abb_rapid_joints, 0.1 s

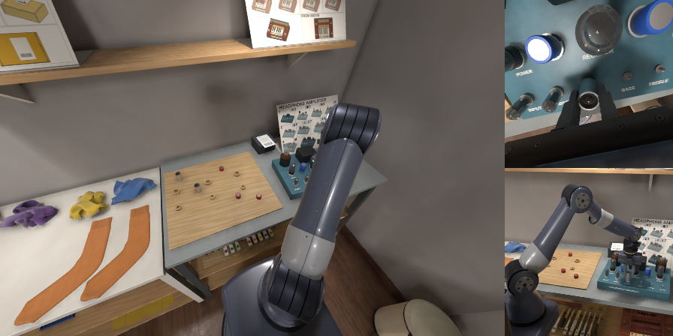R joints 47 47 73 0 60 -45, 418 -382 946, 0 0 -100, -3 -100 0, 27. Torso joints 540. Base. Camera 16 122 1567, 65 -26 -72, -37 -93 0
MoveAbsJ [46.9,47.1,73.0,0.0,59.7,-45.5], vmax, fine, tool0;
g_MoveTo 27.0;
Set_torso [539.6];
Set_base [0.0,0.0,0.0];

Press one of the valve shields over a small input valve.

MoveAbsJ [47.0,47.1,73.1,0.0,59.5,-45.5], vmax, fine, tool0;
g_MoveTo 15.8;
Set_base [0.0,-0.1,0.0];
